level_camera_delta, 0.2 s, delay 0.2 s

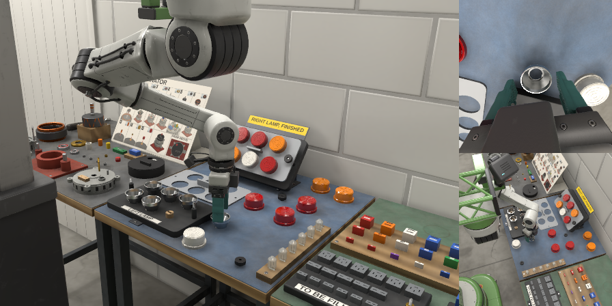R -13 568 1090, 0 100 0, -15 0 -99, 67. Base. Camera 613, 1 35 94, 100 -2 0

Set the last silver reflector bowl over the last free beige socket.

R501522499 B500500500
